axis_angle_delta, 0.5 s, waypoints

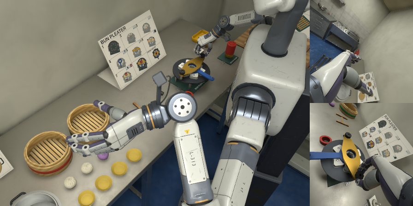R 334 -563 132, 0 0 -100, 89 46 0, 22, tips 15 27 124, 24 63 125, 6 64 126, -10 43 56, -22 41 51. L 438 474 667, 98 -4 -22, -3 -100 4, 96, tips 15 12 123, 21 -106 124, 4 -106 125, -13 -107 122, -28 -104 102. Base. Camera 158 839 1220, 20 -64 -74, -94 -35 4

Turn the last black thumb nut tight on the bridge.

right position: 0.0 0.0 0.0; rotation: 0.00 0.00 -1.00 29.6; gripper: 0.8; thumb: 0.1 1.4 -0.4; index: -0.1 -0.6 -0.2; middle: 0.0 -0.8 -0.3; ring: 0.0 0.1 0.0; little: 0.1 -0.1 0.1
left position: 0.0 0.0 -0.1
base: 0.0 0.0 0.0
